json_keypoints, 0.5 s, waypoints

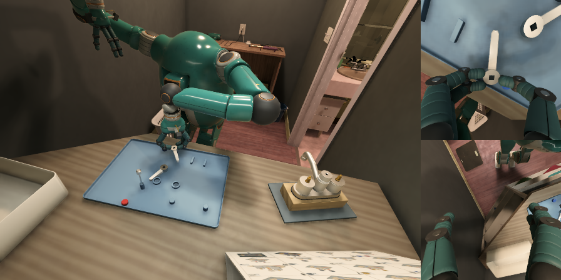R 291 -241 310, 0 1 -100, 0 100 1, 126, tips 0 -75 146, 12 74 147, -12 74 147. L 366 186 31, 1 0 -100, 81 -58 1, 20, tips 0 21 130, 12 -17 131, -12 -15 130. Base. Camera 783 594 545, -67 -39 -63, -55 83 7
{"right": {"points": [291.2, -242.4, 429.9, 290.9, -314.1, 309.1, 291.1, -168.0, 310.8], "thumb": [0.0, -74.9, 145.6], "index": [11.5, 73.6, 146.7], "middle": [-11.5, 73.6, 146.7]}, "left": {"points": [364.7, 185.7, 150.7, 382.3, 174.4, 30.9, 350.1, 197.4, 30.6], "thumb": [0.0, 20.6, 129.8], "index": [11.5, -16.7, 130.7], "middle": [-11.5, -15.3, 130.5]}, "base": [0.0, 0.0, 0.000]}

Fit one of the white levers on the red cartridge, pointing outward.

{"right": {"points": [291.1, -242.4, 429.7, 290.8, -314.0, 308.8, 291.0, -167.9, 310.5]}, "left": {"points": [364.6, 185.7, 159.1, 376.0, 178.8, 39.2, 355.9, 193.1, 39.0], "thumb": [0.0, 12.2, 126.0], "index": [11.5, -8.7, 127.7], "middle": [-11.5, -9.4, 127.6]}}
